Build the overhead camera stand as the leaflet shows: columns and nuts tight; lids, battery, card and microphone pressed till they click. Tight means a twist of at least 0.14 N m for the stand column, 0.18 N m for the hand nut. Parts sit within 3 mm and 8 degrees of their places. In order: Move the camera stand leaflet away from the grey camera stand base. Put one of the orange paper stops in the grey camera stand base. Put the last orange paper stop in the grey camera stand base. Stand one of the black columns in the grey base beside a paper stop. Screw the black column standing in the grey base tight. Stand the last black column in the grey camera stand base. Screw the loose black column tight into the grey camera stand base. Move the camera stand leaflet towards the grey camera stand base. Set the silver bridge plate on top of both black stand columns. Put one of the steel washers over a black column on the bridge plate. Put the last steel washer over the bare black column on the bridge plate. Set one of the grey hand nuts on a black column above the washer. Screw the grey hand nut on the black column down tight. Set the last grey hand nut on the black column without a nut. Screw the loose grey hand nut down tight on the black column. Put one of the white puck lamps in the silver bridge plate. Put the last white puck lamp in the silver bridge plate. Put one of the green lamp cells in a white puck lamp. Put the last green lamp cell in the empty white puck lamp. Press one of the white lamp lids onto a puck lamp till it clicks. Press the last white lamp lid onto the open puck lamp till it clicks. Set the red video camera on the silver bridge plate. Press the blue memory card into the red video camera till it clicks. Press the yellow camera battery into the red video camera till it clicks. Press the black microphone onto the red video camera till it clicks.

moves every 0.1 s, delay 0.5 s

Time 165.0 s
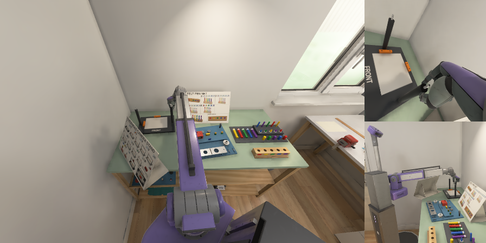C544 R481662464500600500437500578002t512533622i518564622m506534579r492531574l482532565e503614419 E451544

Rt489501500i509500500
Rt485505500i514495500
Rt487507500i512493500
Rt495509500i505492500
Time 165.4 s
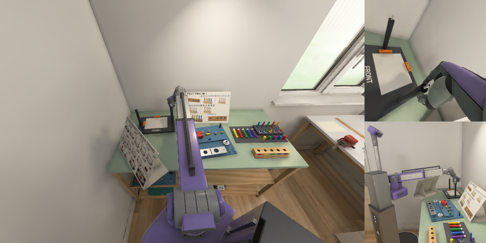C544 R481662464500600500437500578007t516530621i516568622m506535579r492531574l482532565e503614419 E451544

Rt504511499i497489498
Rt511514497i493486496
Rt513510498i494490497
hold
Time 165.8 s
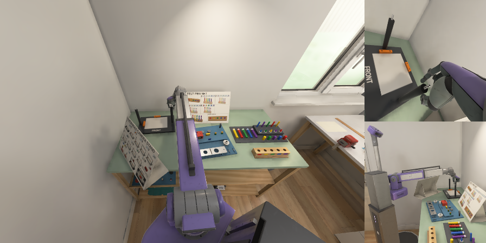C543 R476658464500600500437500578005t504531621i528567622m506535579r492531574l482532565e498610420 E451544

Rt512510497i495491497
Rt512510496i495491496m500500501
Rt513511495i494490496
Ri494489496
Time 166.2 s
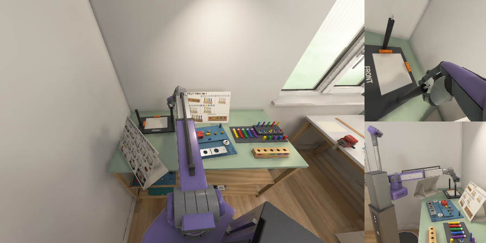C543 R476658464500600500437500578000t503537622i528559621m506535579r492531574l482532565e498610420 E451544

Rt512513494i494488496
Rt511515494i495487496
Rt510516494
R500499499t504500499i498502500
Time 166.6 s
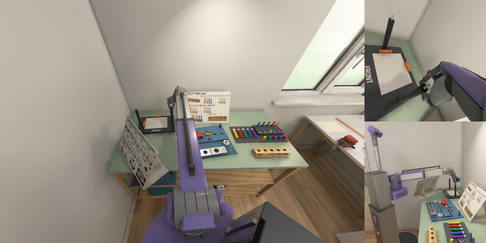C544 R481662464500600500437500578000t506535622i525561622m506535580r492531574l482532565e503614419 E451544

Rt502498499i499504500
Rt501496499i499506500
Rt499497500i501504500
Rt492499500i507502500
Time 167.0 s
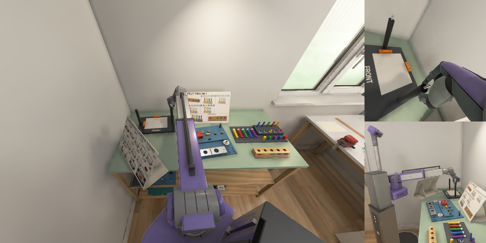C543 R476658464500600500437500578003t513532622i516564622m506535580r492531574l482532565e498610420 E451544

Rt487504500i513497500
Rt486507500i514493500
Rt491508500i508492500
Rt501510499i500490499
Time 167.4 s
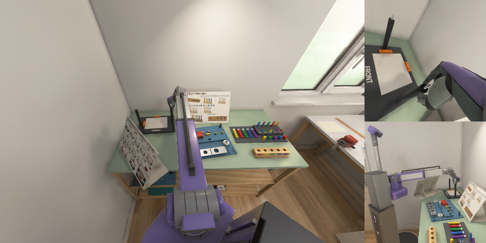C544 R481662464500600500437500578008t516529621i515569622m506535580r492531574l482532565e503614419 E451544

Rt509513498i494487497
Rt511514497i493486496
Rt512510498i495491497
Ri495492497
